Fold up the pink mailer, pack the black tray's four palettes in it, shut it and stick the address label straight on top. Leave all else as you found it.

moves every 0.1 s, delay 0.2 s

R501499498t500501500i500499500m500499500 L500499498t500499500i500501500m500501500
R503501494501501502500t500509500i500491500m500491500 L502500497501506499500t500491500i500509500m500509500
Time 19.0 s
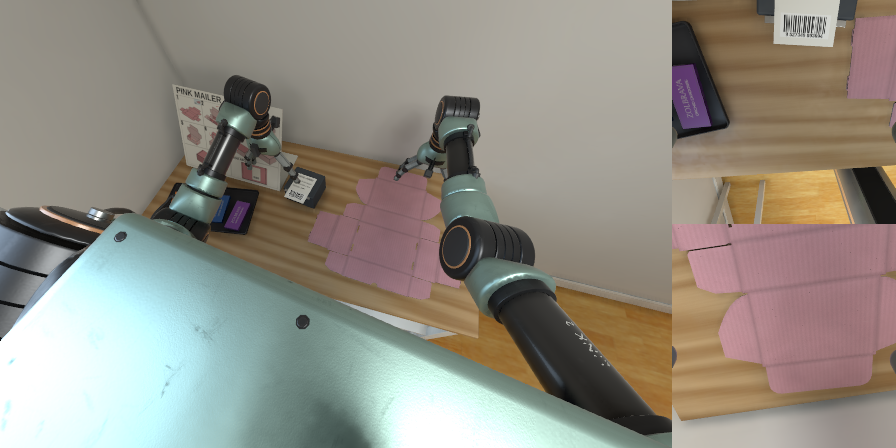C562 R563646363500600500407500538126t500425646i512574647m488574647e556584283 L454640366500600500593500462126t500575645i512426647m488426647e423609298 E523562

R507503488502502505500t500512500i500488500m500488500 L504502496503516496500t500488500i500512500m500512500
R510505484502502507500t500511499i500489499m500489499 L506504495503521495500t500489500i500511500m500511500
R512505483502502508500t500508499i500490499m500490499 L506505494502523496500t500492500i500511500m500511500
R513506483502502508500t500506500i500489500m500489500 L507505496503523497500t500494500i500511500m500511500
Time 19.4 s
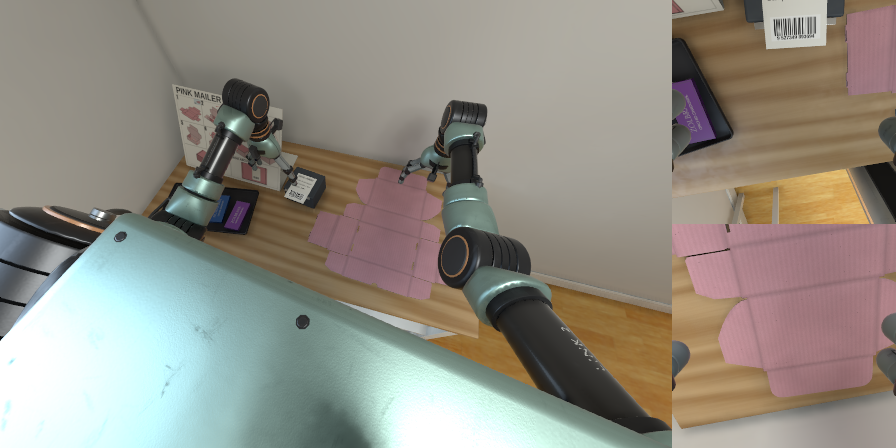C562 R565647360495600501408495540111t500435646i512563647m488563647e557588280 L456641365504600502586498448112t500565646i512436647m488436647e421609296 E523562

R512507484502502508500t500506500i500488500m500488500 L507506497503523497500t500494500i500511500m500511500
R511506485503501507500t500506500i500488500m500488500 L507506497503523496500t500494500i500511500m500511500
R512505484503501506500t500507500i500488500m500488500 L507506496503523496500t500493500i500511500m500511500
R511503483503500506500t500508500i500488500m500488500 L506505495504522496500t500492500i500511500m500511500
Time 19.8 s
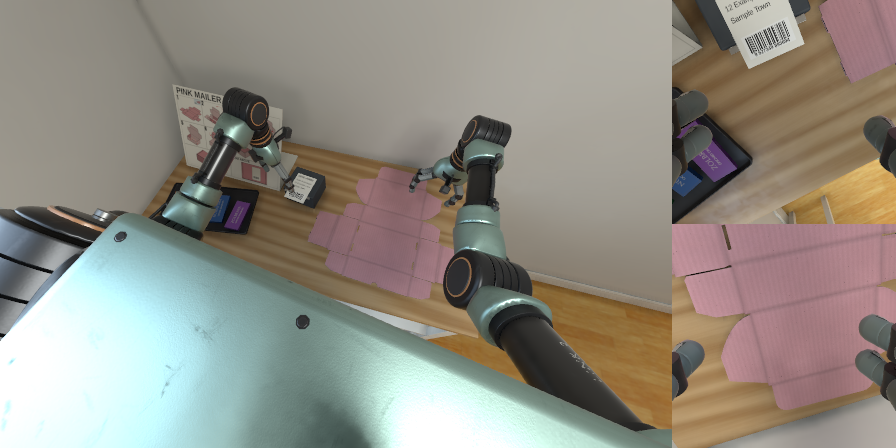C562 R570650354483598505411483542089t500444646i512550647m488550647e560597274 L459644364510599504562497422091t500557646i512449647m488449647e420610294 E523562

R511503483503500506500t500509500i500488500m500488500 L507505495504523496500t500492500i500511500m500511500
R511503483502500505500t500509500i500488500m500488500 L507505495504522496500t500491500i500512500m500512500
R512503483502499504500t500509500i500488500m500488500 L508505495504522496500t500491500i500512500m500512500
R512503483503499504500t500509500i500490500m500490500 L508505496504522496500t500491500i500512500m500512500
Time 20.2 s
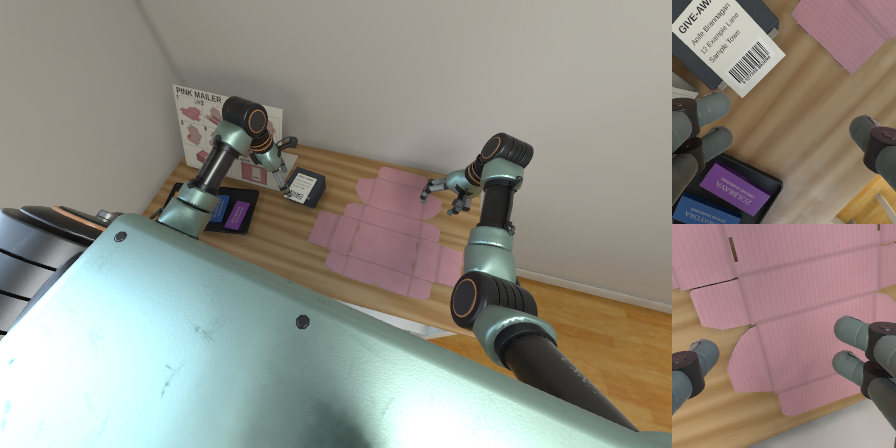C562 R575652346474596509413472541062t500455646i512534647m488534647e566605265 L462647363518598504528499404065t500546646i512464647m488464647e417610291 E523562

R512503483503499504500t500511500i500495500m500495500 L508505496504523495500t500489500i500506500m500506500
R511502483503498504500t500512500i500497500m500497500 L507505495505523495500t500488500i500505500m500505500
R511502483503498504500t500512500 L507506495505522496500t500487500
R511503483502498504500t500506499i500493499m500493499 L507506495505522496500t500496499i500505499m500505499
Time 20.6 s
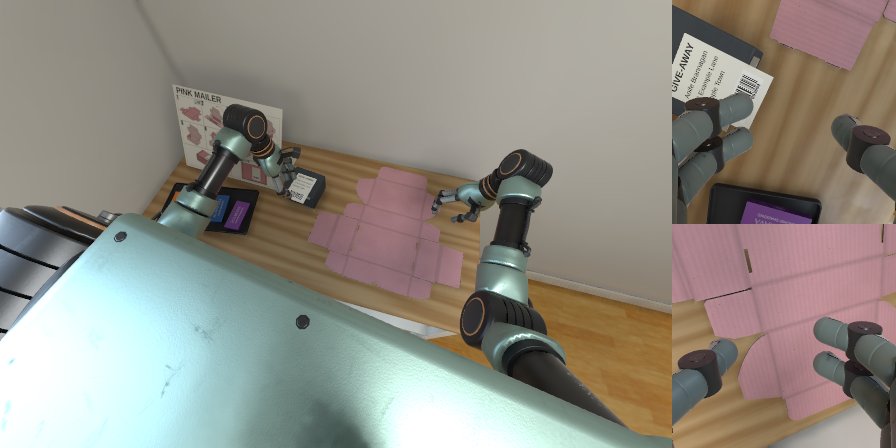C562 R579654340469594513414466539043t500465646i512525647m488525647e569609260 L465649362525597503498504400045t500535646i512474647m488474647e417610290 E523562

R511503483502498504500t500503500i500499500m500499500 L508505496505522495500t500489496i500510497m500510497
R510503483503498503500t500507498i500495499m500495499 L507505496506522495500t500497500i500499500m500499500
R510503483503499503500t500502500i500502500m500502500 L507506495506522495500i500497501m500497501
R510503483502499504500 L506507495506522495500
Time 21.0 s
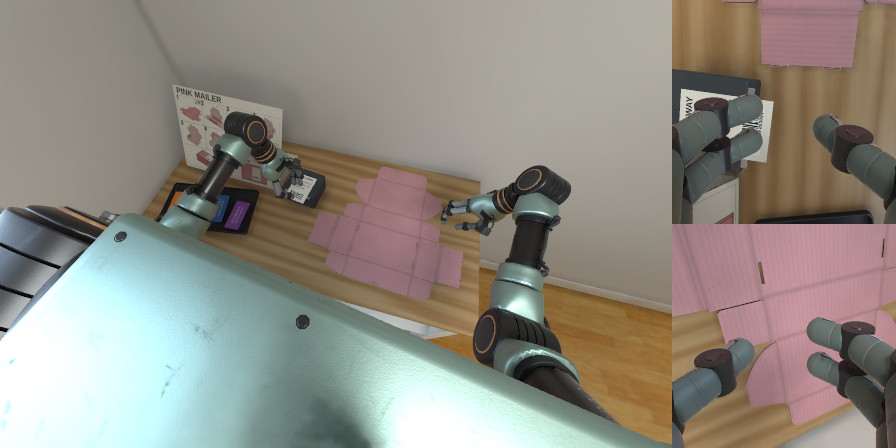C562 R584655334463592515415460535031t500474645i512522646m488522646e575612253 L468652360532595501466513407026t500524644i512481645m488481645e417611288 E523562

R510504483502498504500t500498501 L506506495505522495500t500501500
R510505483502498503500 L506506496505522495500
R510505484502499503500 L507506496506522495500
R509505484502499504500 L506506496506521494500
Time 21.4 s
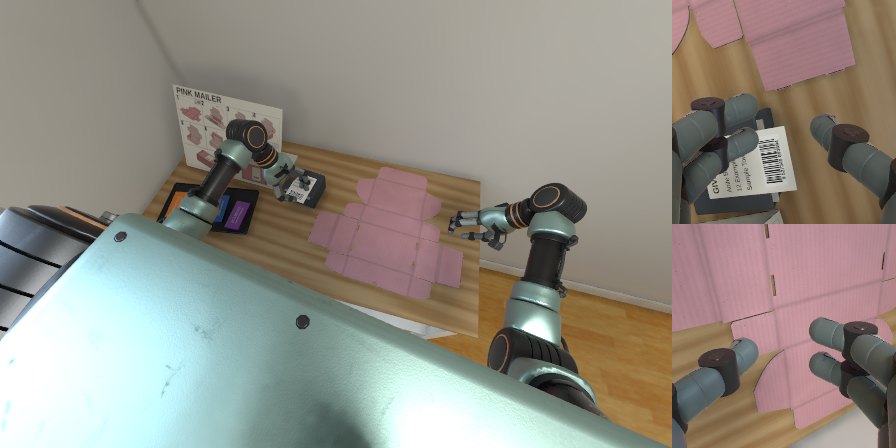C562 R589657326457589517417454531031t500475645i512523646m488523646e582615243 L472656358540592496435525428031t500525645i512477647m488477647e418612288 E523562

R509505483502499504500 L506506496506521494500
R509505483501499504500 L506506496507521494500
R509505483501499504500 L506506495507521493500
R509506483501500504500 L505507496507520493500
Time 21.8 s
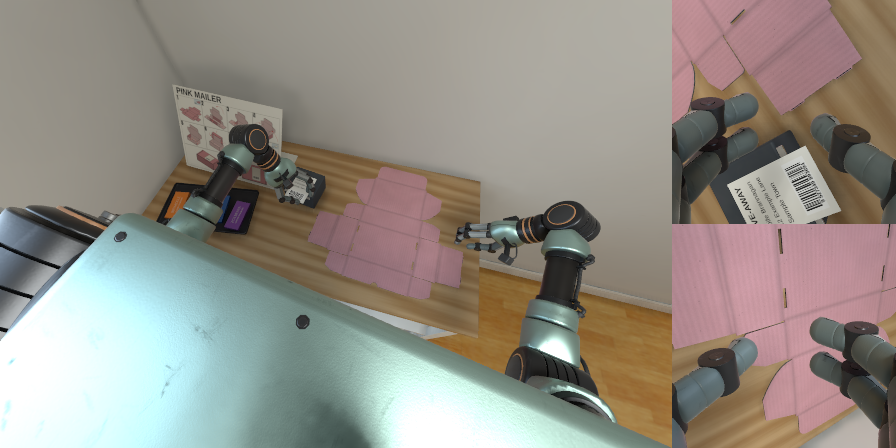C562 R592660320453586519419449529031t500475645i512523646m488523646e586615238 L474659357545589491421536451031t500525645i512477647m488477647e419612288 E523562

R509506483502500504500 L505507496507520493500
R509506483502501504500 L506506495507520492500
R509506483501501504500 L506506495507520492500
R509506483501501504500 L505506495508520492500
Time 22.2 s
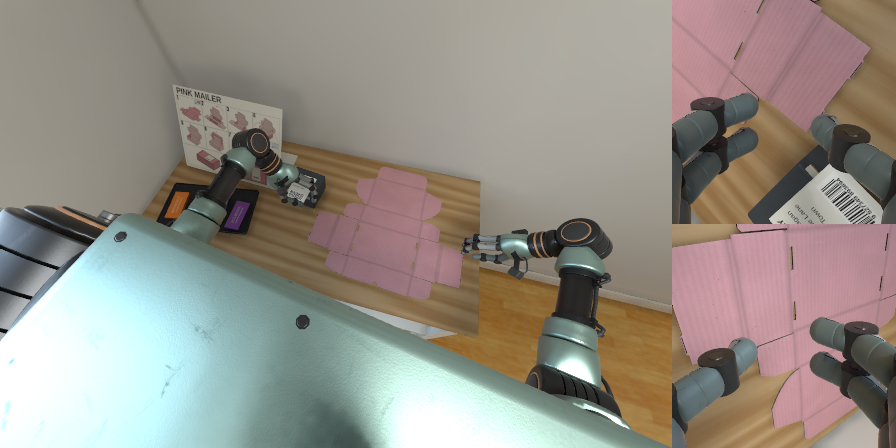C562 R596662313448583520422444527031t500475645i512523646m488523646e591615231 L477662356551585486414548481031t500525645i512477647m488477647e421613288 E523562

R509506484501501504500 L506506495508519491500
R509505483501502504500 L506506495508519491500
R509504483501502504500 L506505495508518491500
R507503488501502503500 L504503496506513493500
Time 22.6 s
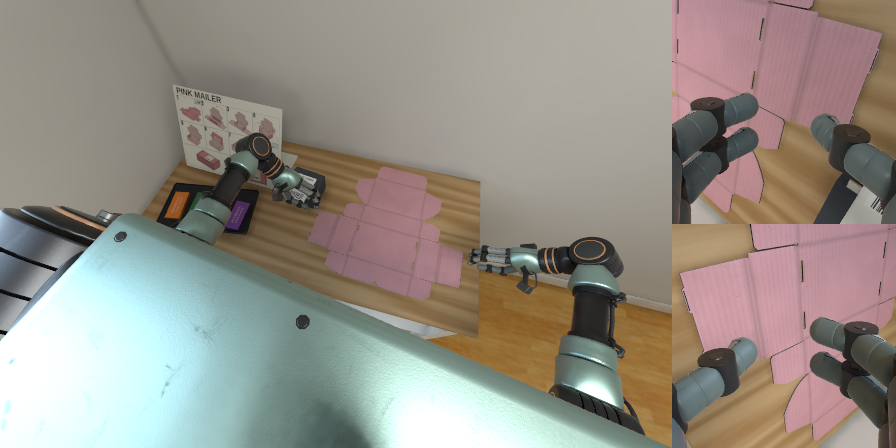C562 R600665307443579523426439528031t500475645i512523646m488523646e595614224 L480665354557580479421560513031t500525645i512477647m488477647e424614289 E523562

L501501498503507496500
hold
hold
hold
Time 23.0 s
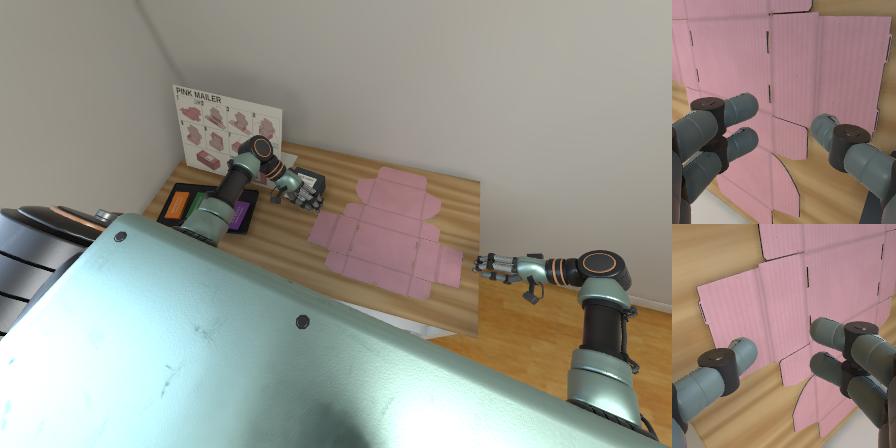C562 R603667303441577525429436529031t500475645i512523646m488523646e598613220 L481666353560576475429564529031t500525645i512477647m488477647e425614291 E523562

hold
R499498498
L499498498
hold
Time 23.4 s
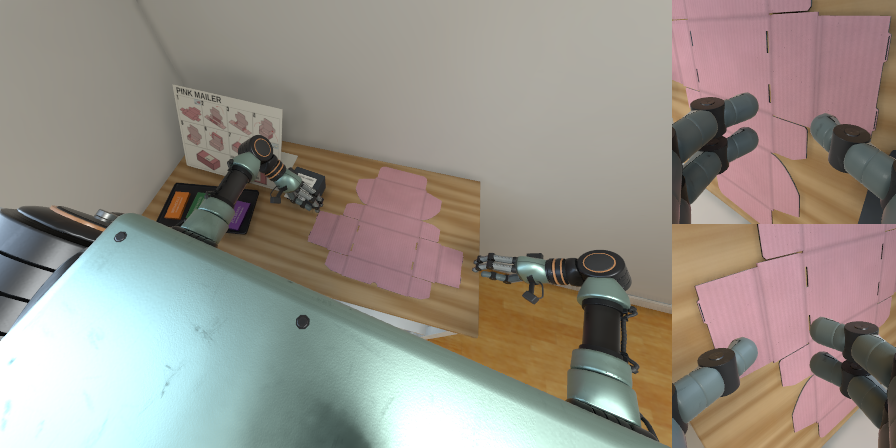C562 R603666303441577525429436529031t500475645i512523646m488523646e598613220 L481666353560576475429564529031t500525645i512477647m488477647e426614290 E523562

hold
hold
B502497506
B506490519
B510483532
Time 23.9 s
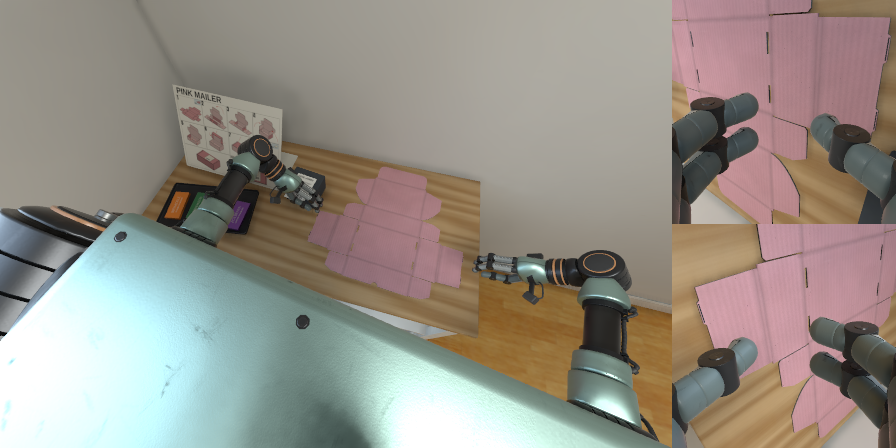C562 R603666303441577525429436529031t500475645i512523646m488523646e598613219 L481666353559577475429564529031t500525645i512477647m488477647e425614290 E523562

B511482533
B506489519
hold
hold
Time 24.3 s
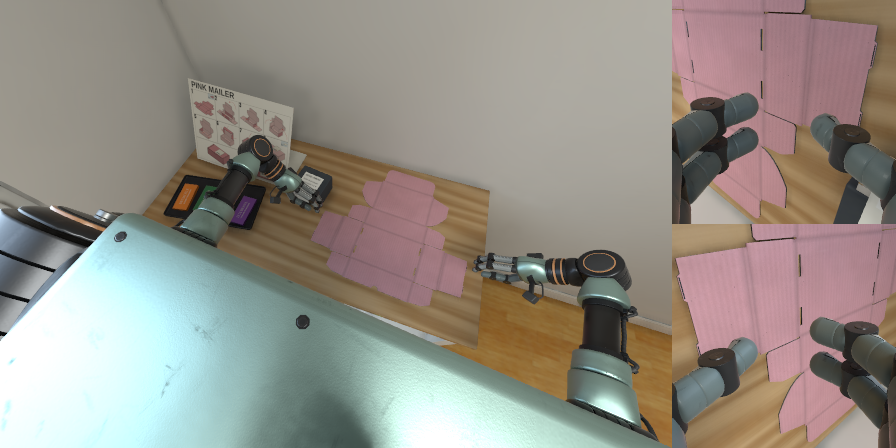C562 R603667303441577525429436529031t500475645i512523646m488523646e598613220 L481666353559577475429564529031t500525645i512477647m488477647e425614290 E523562

hold
hold
hold
hold
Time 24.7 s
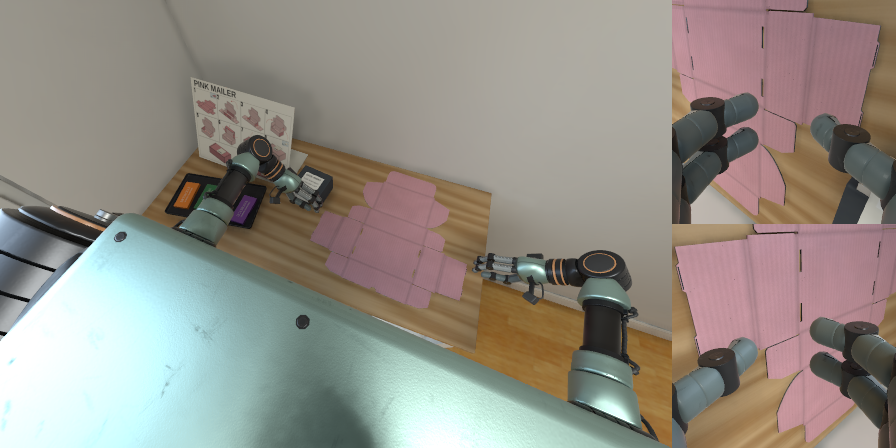C562 R603666303441577525429436529031t500475645i512523646m488523646e598613219 L481666352560577476429564529031t500525645i512477647m488477647e425614290 E523562

hold
hold
L498499498
hold
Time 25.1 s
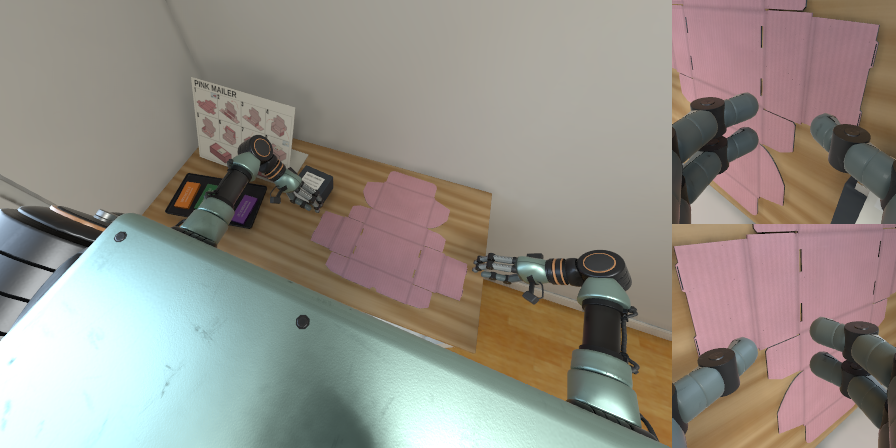C562 R602667303441577525429436529031t500475645i512523646m488523646e597613219 L481666353559577475429564529031t500525645i512477647m488477647e425614290 E523562

E488498
E462495
E434492
E417490
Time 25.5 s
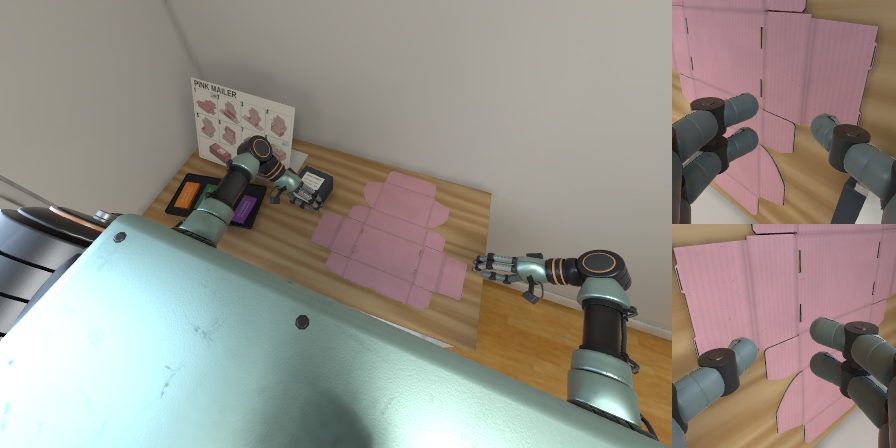C562 R601666305440577523428436527031t500475645i512523646m488523646e599613222 L478666352560577477429564527031t500525645i512477647m488477647e424614288 E522562

E424491
E449494
L500499499
hold
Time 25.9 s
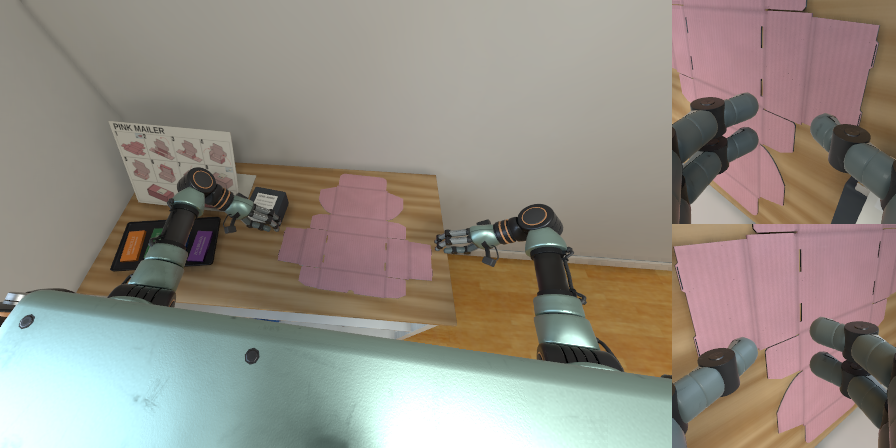C560 R573667332436577503423436504031t500475645i512523646m488523646e597614252 L442667338564577497424564504031t500525645i512477647m488477647e410615260 E503560

hold
hold
hold
hold
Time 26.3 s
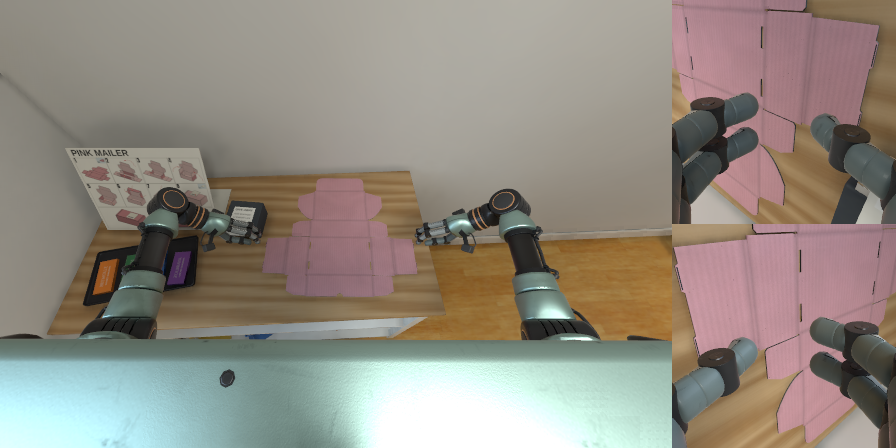C559 R567667336436577499423436499031t500475645i512523646m488523646e596614257 L436667334564577501423564499031t500525645i512477647m488477647e409615255 E500560

hold
R500504499e499505502 L500504499e500505501
R500512499e499513502 L500512499e500513501
R500520499e499519502 L500520499e501519502
R500524500e498521502 L500524499e502521502
R500524500e498521502 L500524499e502521502
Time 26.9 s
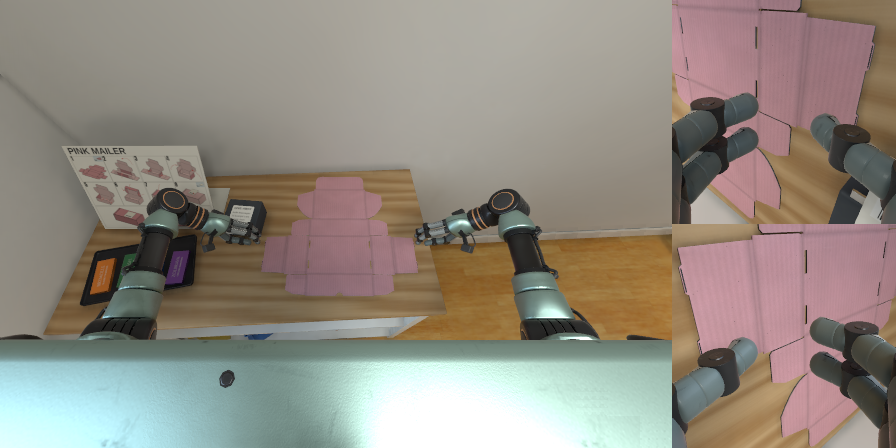C559 R567668336436577499423436499031t500475645i512523646m488523646e595613257 L436667334564577501423564499031t500525645i512477647m488477647e409614255 E500560

R500520499e499520501 L500520499e501520501
R499516498e500520500 L500516499e500520501
R500508498e502516500 L500508499e498516501
R500502499
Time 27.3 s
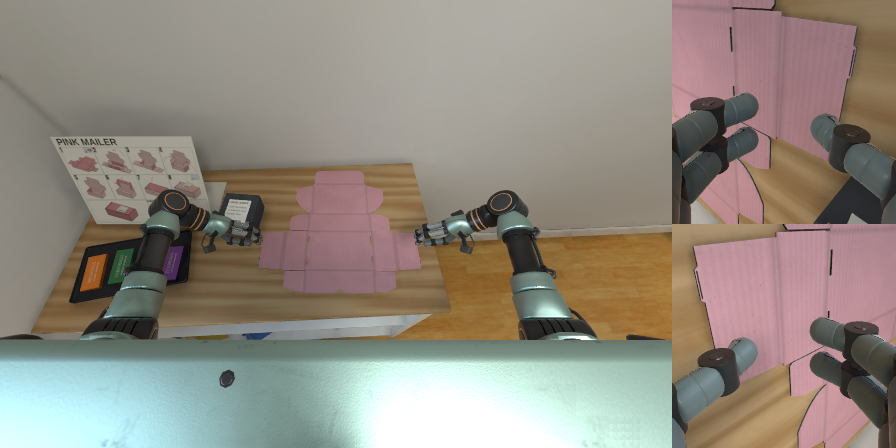C560 R567669336436577499423436499031t500475645i512523646m488523646e595613257 L436669334564577501424564499031t500525645i512477647m488477647e410614255 E500560

hold
hold
hold
R501501499 L501501500
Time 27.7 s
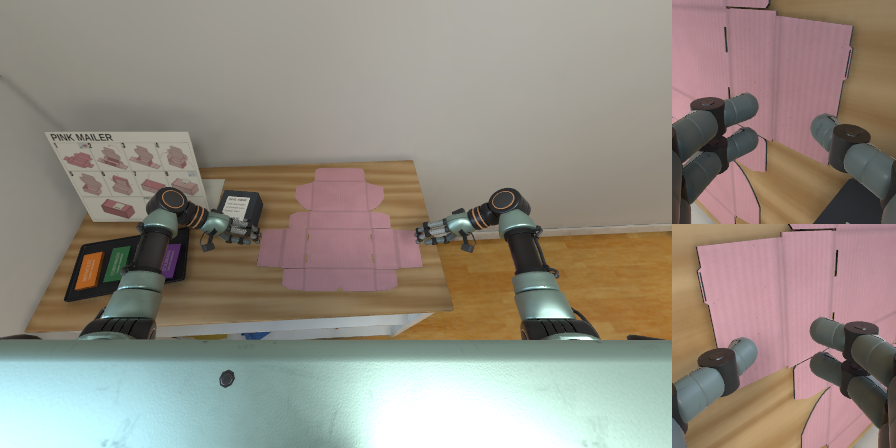C559 R567667336436577499423436499031t500475645i512523646m488523646e596614257 L436667334564577501423564499031t500525645i512477647m488477647e409615255 E500560

R503510502 L503509504
R505518505 L505518507
R504522505 L506522507
R502521502 L503522504
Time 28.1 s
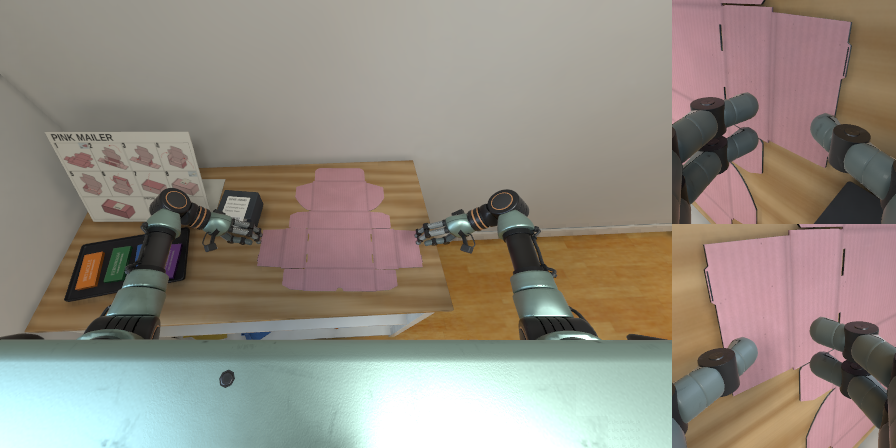C559 R568671337436577499423436499031t500475645i512523646m488523646e594614260 L437671336565576501424565499031t500525645i512477647m488477647e412615258 E500560

R501517500 L501518500
R500514498 L500514498
R500510499 L500510499
R500508499 L500508499
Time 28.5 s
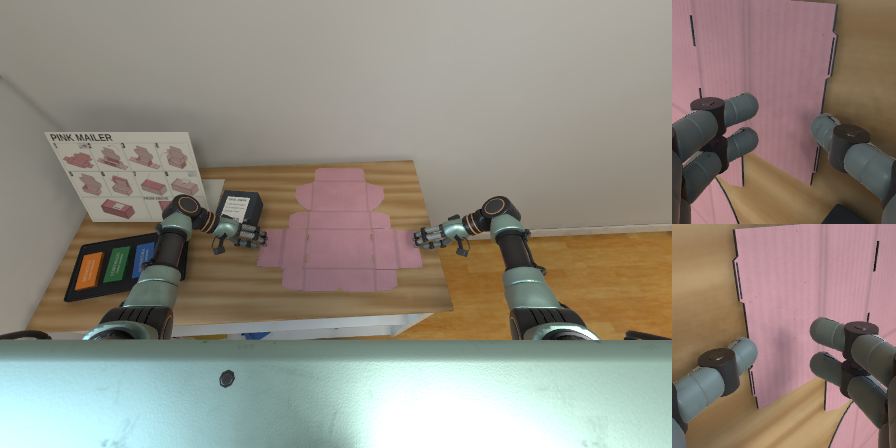C560 R569680337436577499423436499031t500475645i512523646m488523646e592614262 L438680337565576501424565499031t500525645i512477647m488477647e415615260 E500560

R500506499 L500505499
Rt500496501 Lt500504502
Rt500494502 Lt500505502
Rt500492502 Lt500507503
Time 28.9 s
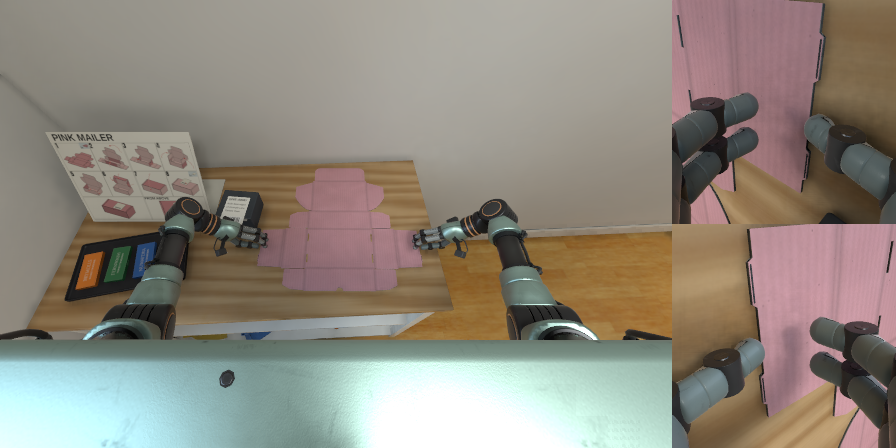C559 R569682338436577500423436499026t500480644i512523646m488523646e591614264 L438681337564577501423564499026t500520644i512477647m488477647e415615262 E500560

R498501499t500491503 L502502499t500508503
R496499499t500490503 L505499498t500509503
R494497498t500490503 L508497497t500510503
R492498498t500490503 L510498497t500509502
R491499498 L509499498
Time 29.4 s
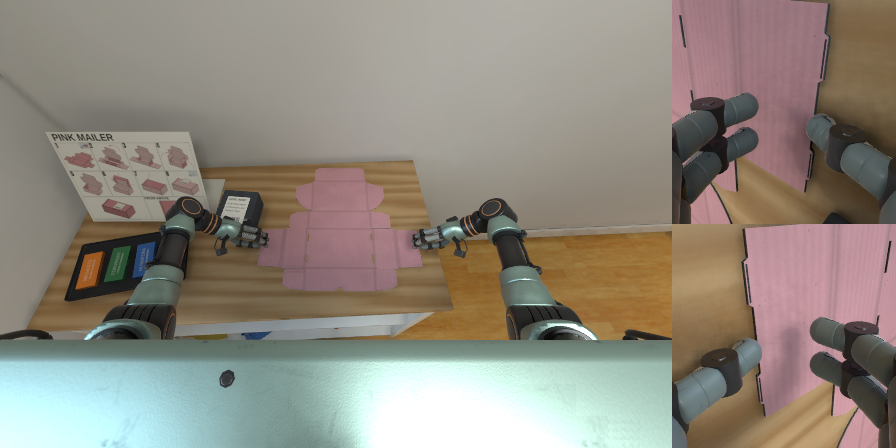C559 R569681338436577500423436499029t500477645i512523646m488523646e591614264 L439680337564577501423564500029t500523645i512477647m488477647e415615262 E500560

L506500498
R496501498499500502500
R497498498499500503500t500496501 L503498499500500497500t500503501
R497494498500500504500t500497501 L502493498500500496500t500502501
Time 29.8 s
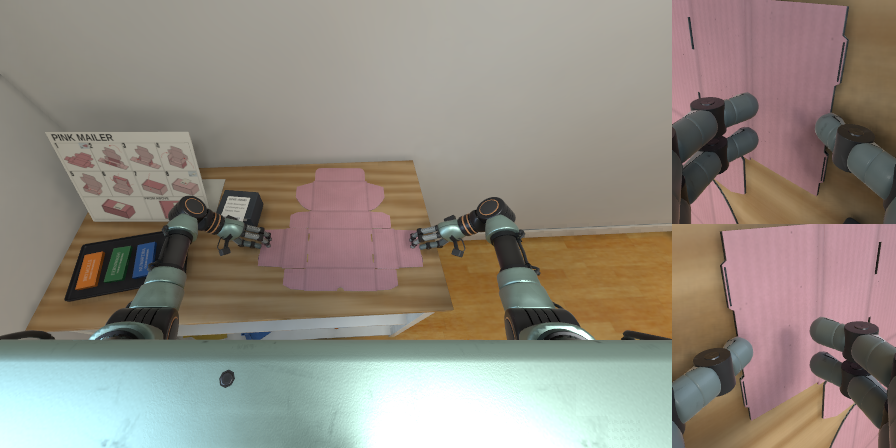C559 R567679338436577500423436499034t500472646i512523646m488523646e590615263 L441680337564577501423564500034t500528646i512477647m488477647e417616260 E500560

R497490498500500504500t500499500 L503489498500500497500
R497486498t500502500 L503486498t500498500
R495483498t500505499 L505483498t500496499
R492483498t500507499 L507483498t500494499
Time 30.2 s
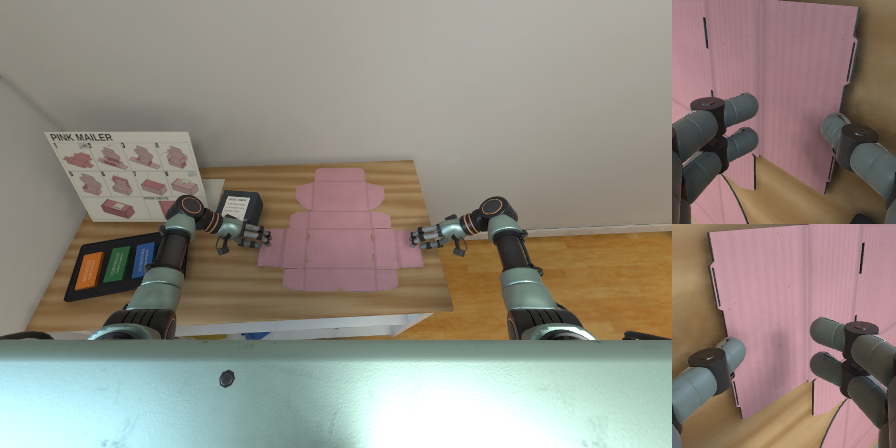C560 R566676337433574499426433499039t500467647i512523646m488523646e591614261 L442676336566575501425566500038t500532647i512477647m488477647e416616259 E500560

R489483499t500508499 L511483499t500492498
R486484499t500510498 L514484499t500490498
R483485499t500511498 L517486499t500489498
R479487499t500512498 L521487499t500489498
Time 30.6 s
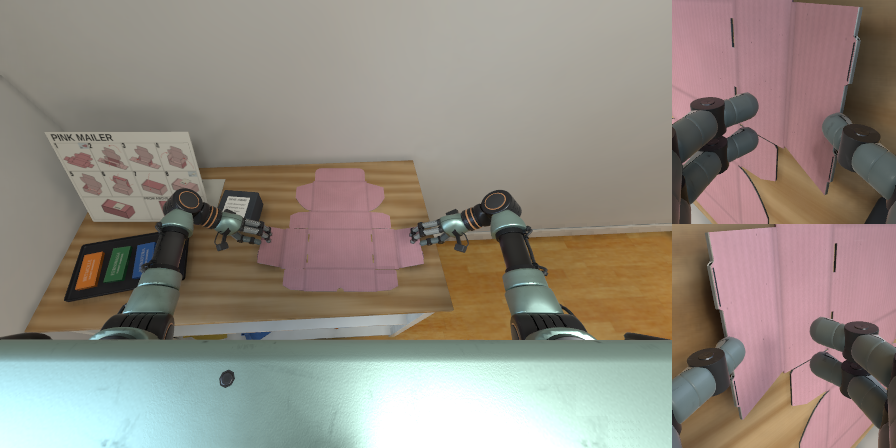C559 R563669338434575499425434499038t500468647i512523646m488523646e592615260 L444668337565576501424565500037t500531646i512477647m488477647e415617257 E500560

R476491499t500511498 L523491499t500490498
R478494499 L521494499
R487490499 L512490499499500498500
R496485496t500497501 L504485496t500503501
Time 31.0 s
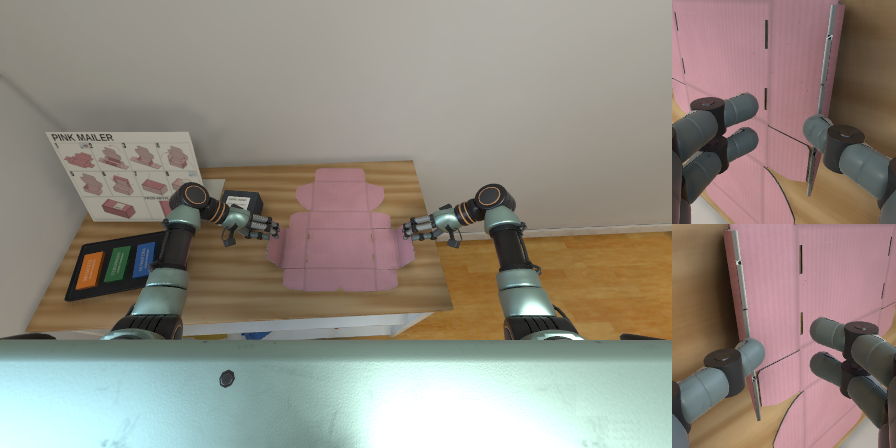C559 R555664338433575499425433499025t500481644i512523646m488523646e589617259 L452664337566575501425566500025t500519644i512477647m488477647e420618257 E500560

R499489479500500500500t500495501 L501488479t500505502
R497497461500500499500t500495501 L503497461500500501500t500505502
R493505454t500496501 L505506454
R492511457500500499500 L507512457501500501500t500502500
